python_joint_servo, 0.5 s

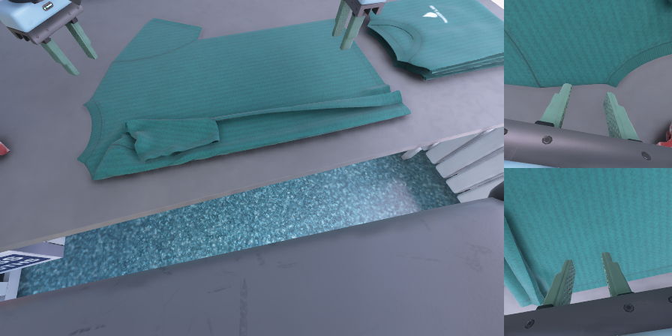R joints 137 36 -103 66 101 -88 -62, 652 -304 833, 0 -1 -100, 100 1 0, 38. L joints 134 24 -101 51 100 -89 -98, 689 255 830, 0 1 -100, -82 57 0, 45. Torso joints 260. Base. Head -12 63. Camera 217 -11 1140, 45 -9 -89, -20 -98 0
right.servo_j([2.396, 0.635, -1.805, 1.157, 1.759, -1.531, -1.080])
right.gripper.move(0.038)
left.servo_j([2.344, 0.420, -1.761, 0.893, 1.748, -1.558, -1.717])
left.gripper.move(0.045)
torso.move(0.260)
base.move(0.000, 0.000, 0.000)
head.move(-0.202, 1.100)

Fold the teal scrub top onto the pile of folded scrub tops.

right.servo_j([2.395, 0.634, -1.805, 1.154, 1.760, -1.532, -1.082])
left.servo_j([2.344, 0.419, -1.762, 0.889, 1.748, -1.558, -1.719])
base.move(0.080, -0.062, 0.026)
